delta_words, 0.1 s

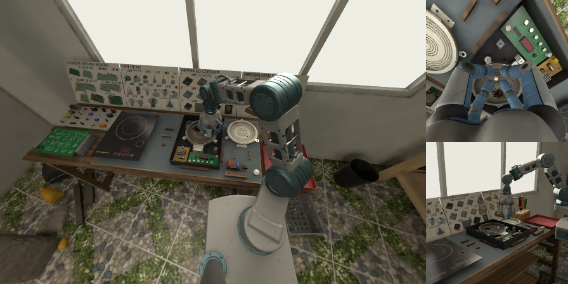R -12 617 496, -1 100 -1, -99 -1 12, 26, tips 0 -22 156, 22 0 155, 0 22 155, -22 0 155. Base. Head 3 55. Camera 762, 0 82 57, 100 0 0

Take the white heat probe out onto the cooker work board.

R left 11 up 1 away 15 tipaway 0 open 8t500496501i504500502m500504502r496500502 B500500500 E500499
